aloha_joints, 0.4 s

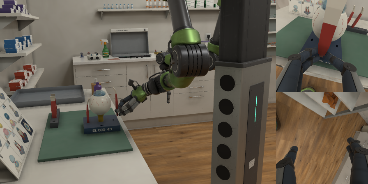R joints 0 7 87 0 -109 0, 538 -222 10, 42 0 -91, 91 0 42, 126, tips 0 -75 146, 12 74 147, -12 74 147. L joints -34 -46 120 -73 -53 -152, 283 323 81, 33 76 -56, 93 -37 5, 12, tips 0 15 145, 12 -16 147, -12 -12 145. Torso joints 739. Base. Camera -654 1074 448, 71 -66 -23, -68 -73 -2
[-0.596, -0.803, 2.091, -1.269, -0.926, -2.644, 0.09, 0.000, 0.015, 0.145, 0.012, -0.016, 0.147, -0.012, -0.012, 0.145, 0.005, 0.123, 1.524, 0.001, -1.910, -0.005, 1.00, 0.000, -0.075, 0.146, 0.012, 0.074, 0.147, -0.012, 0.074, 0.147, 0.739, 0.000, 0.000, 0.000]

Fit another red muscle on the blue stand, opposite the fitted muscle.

[-0.493, -0.774, 2.063, -1.259, -0.869, -2.649, 0.00, 0.000, 0.012, 0.144, 0.012, -0.011, 0.145, -0.012, -0.013, 0.145, 0.004, 0.123, 1.523, 0.001, -1.910, -0.004, 1.00, 0.000, -0.075, 0.146, 0.012, 0.074, 0.147, -0.012, 0.074, 0.147, 0.739, 0.000, 0.000, 0.000]
